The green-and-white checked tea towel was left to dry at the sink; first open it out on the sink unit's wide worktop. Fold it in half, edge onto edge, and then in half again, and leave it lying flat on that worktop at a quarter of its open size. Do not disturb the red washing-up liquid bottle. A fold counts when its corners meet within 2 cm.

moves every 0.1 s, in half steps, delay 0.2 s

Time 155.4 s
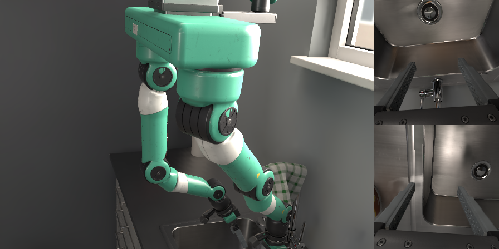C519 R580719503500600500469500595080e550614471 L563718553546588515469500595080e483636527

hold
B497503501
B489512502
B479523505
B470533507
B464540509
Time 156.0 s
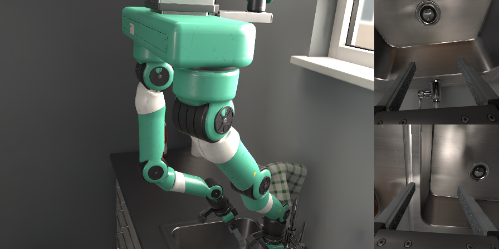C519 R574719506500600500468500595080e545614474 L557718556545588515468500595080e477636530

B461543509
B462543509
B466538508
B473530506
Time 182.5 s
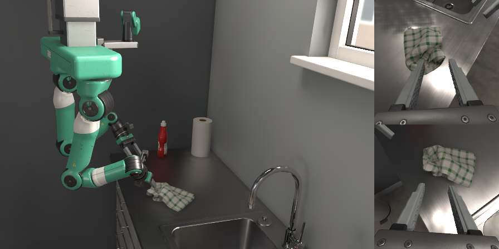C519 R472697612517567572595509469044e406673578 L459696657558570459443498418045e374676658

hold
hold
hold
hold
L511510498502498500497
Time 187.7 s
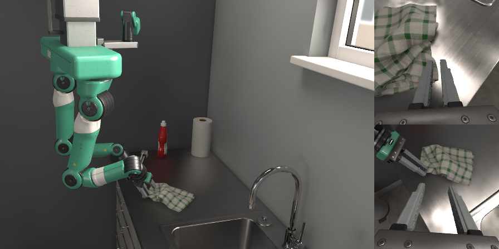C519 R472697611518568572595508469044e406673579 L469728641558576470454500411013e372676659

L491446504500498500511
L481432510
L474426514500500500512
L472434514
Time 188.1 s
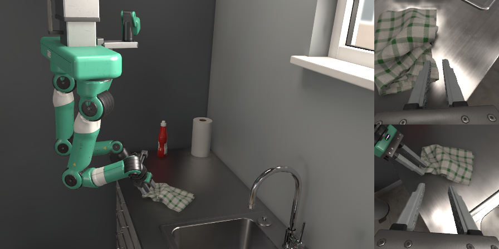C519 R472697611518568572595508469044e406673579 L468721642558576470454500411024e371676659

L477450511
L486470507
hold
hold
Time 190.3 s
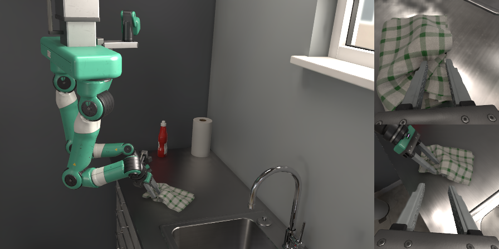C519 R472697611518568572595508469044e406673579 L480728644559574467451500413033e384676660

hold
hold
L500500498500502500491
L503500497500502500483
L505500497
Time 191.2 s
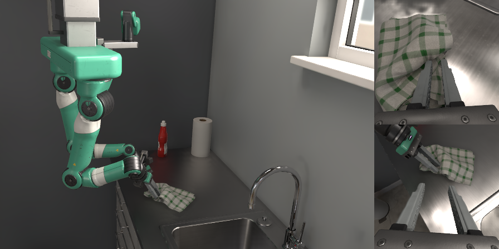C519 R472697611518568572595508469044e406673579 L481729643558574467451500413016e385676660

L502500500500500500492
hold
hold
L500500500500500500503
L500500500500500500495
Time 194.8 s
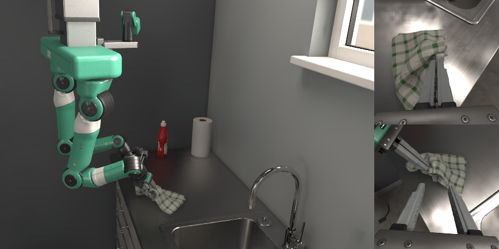C519 R472697611518568572595508469044e406673579 L471715637559574467451500413002e374676659

L497454503491500486500
L499446506490500481500
L499444506488500481500
L499452504490502483500
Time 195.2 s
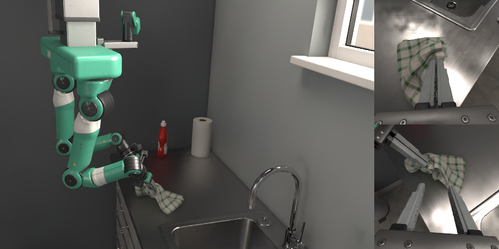C519 R472697611518568572595508469044e406673579 L470708637564568464451500413002e371676659

L500464502493502488500
L500478500
hold
L500496500
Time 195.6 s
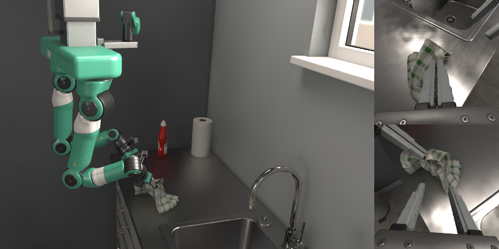C519 R472697611518568572595508469044e406673579 L470702638568561460450500413002e369676658

hold
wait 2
L496508499
L490520500501500502500
L480540499504500507500
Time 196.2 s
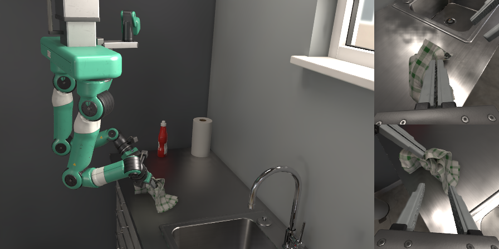C519 R472697611518568572595508469044e406673579 L470701638569561460450500413002e369676658

L471556499507500512500
L467568498509500514500
L467576498509502514500
L469582499508502516500
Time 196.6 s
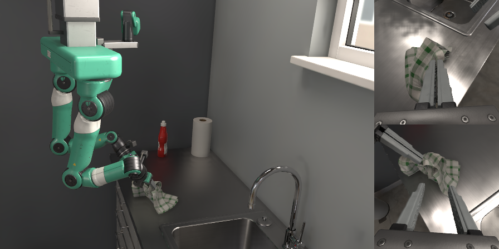C519 R472697611518568572595508469044e406673579 L466709637565566462450500413002e366676658

L475584500510504517510
L482576500510504517505
L485566501509504512523
L490546500506502510500
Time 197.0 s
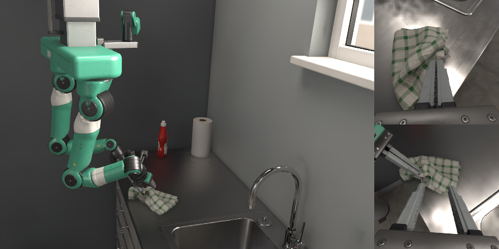C519 R472697611518568572595508469044e406673579 L462723637558573465448500414005e365675659

L492530500503502507530
hold
hold
L500502500
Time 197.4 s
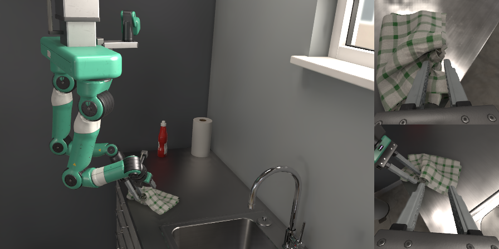C519 R472697611518568572595508469044e406673579 L461729637555576466447500415034e366676659

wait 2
L500498500
L498486501500500498500
L495472503499502496500
L490452506497502493500
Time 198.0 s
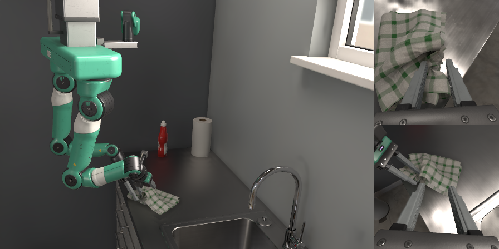C519 R472697611518568572595508469044e406673579 L460728637555576466447500415034e366676659

L488436507496502493500
L486426507494504492500
L486426507494504492500
L486440505496504493500
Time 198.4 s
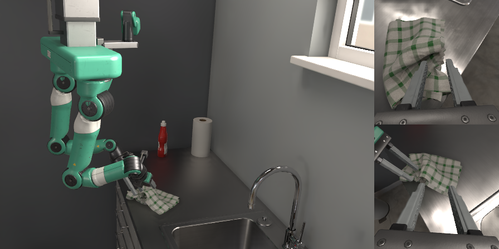C519 R472697611518568572595508469044e406673579 L459719638557574464446500416034e363675658

L491456504
L496476501
L498488500499500498500
hold
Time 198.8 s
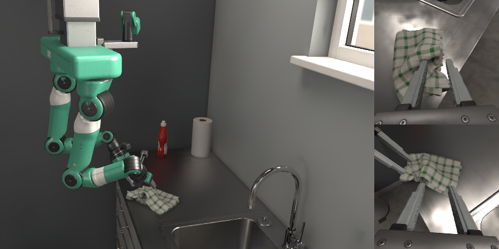C519 R472697611518568572595508469044e406673579 L457711639559571461445500417034e361675657

hold
hold
hold
R504504507498494500500 L503502505
R511510515498486500503 L504504511500498500506
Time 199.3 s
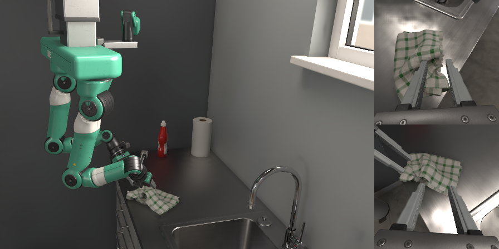C519 R472697611518568572595508469044e406673579 L457710639559570461445500417034e361675657

R522518530494474499500 L507506522500494500500
R531526544490460498504 L509510531500490500511
R541534559486448497500 L513512540500488502500
R549540569484438496500 L516514547501486502505
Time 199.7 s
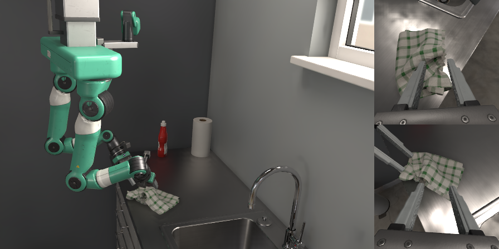C519 R474700615509570571598507481048e413675575 L458711642560570462447500415045e361675657

R552542574485434494500 L517516551501484502500
R554542576485430492500 L516516553502484500500
R552544576486430490500 L518518556500484500500
R554544576486430489503 L518518556500484500500
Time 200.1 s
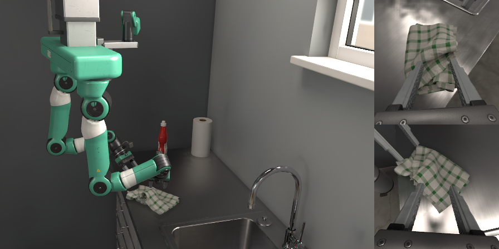C519 R483707626486575564598504517048e436676575 L460714650562571468454500411050e363675656

R552544576486432489500 L516518553500484502500
R550546574488434491500 L515520549498484501500
R542552565487442495500 L517528543495486503500
R534556555486454499500 L516538537490490506500
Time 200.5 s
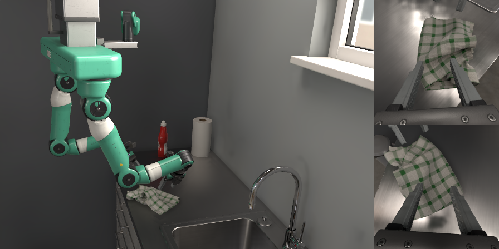C519 R492715641465582546582502557051e458669586 L463717660565571474463499407050e366675655

R520560538485468503500 L513546524486494505500
R511560523486480505500 L509552514486496505500
R502554511 L503550505491498504500
R500544502495496503500 L501542502495498503500
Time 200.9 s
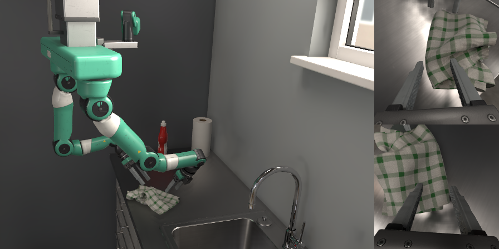C519 R496724647457584534570508571051e473656598 L465724663564571471467492406050e371676656

R499532498 L500530500
R499522498 L500520500
L500512500
hold
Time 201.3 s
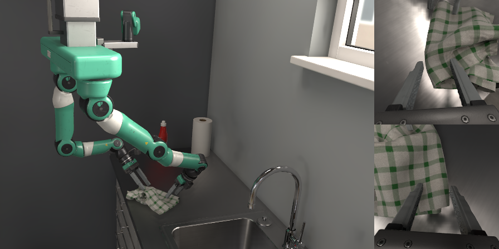C519 R496730647455584531569510572051e478649602 L466729664564571470468490406050e372676657

hold
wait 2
R500502500
hold
R500504500 L500502500
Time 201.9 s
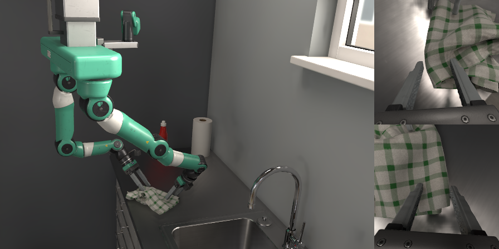C519 R496731647455584531569510572051e479649602 L466730664563571470468490406050e372676657

R500506498
R500506498
R500506498498500500497 L500502500
R500506500498500500496
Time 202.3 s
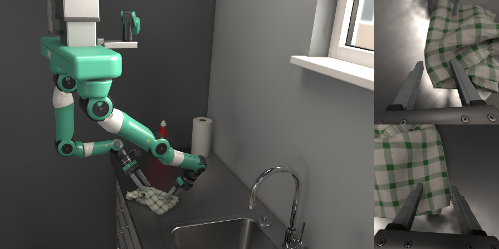C519 R496731647455584531569510572051e480647603 L466730664564571470468490406050e372676657

hold
R498504500500500500503 L500502500
hold
hold
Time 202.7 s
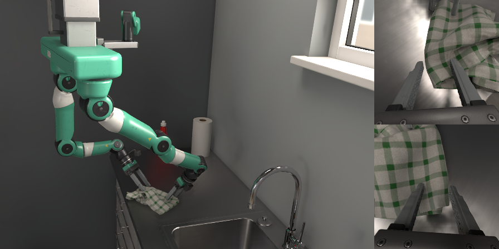C519 R496732647455584531569510572047e481645604 L466730664563571470468490406050e372676657

hold
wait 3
Re504494501
hold
R499504498500500500490 L500502498500500500491
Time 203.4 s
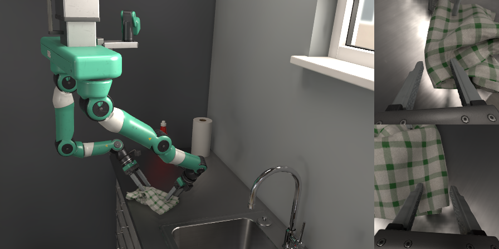C519 R496732647455584531569510572050e481645604 L466731664563571470468489406050e372676657

R497504497e491514494 L499502496
R495504495500500500490e482528488 L497502493500500500482
R495504495500500500490e473540483 L497502493
R493504494500500500490e471540483 L496502493500500500490
